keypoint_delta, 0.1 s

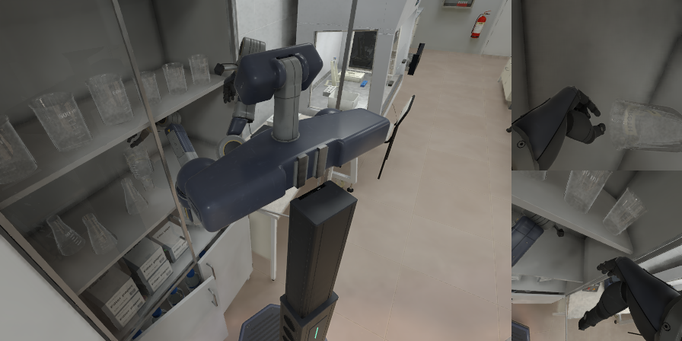R -94 431 927, 0 100 0, -56 0 83, 96, tips 15 -12 123, 21 106 124, 4 106 125, -13 107 122, -28 104 102. L -539 591 950, -66 72 -24, 60 30 -74, 7, tips 15 -31 124, 15 -62 125, 7 -43 74, -10 -41 66, -21 -40 59. Camera 1934, -2 62 78, 100 4 0

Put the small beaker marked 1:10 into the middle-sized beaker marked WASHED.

R500500499 L511497462509510508501503510t500501500i499499500m500500500l500500499
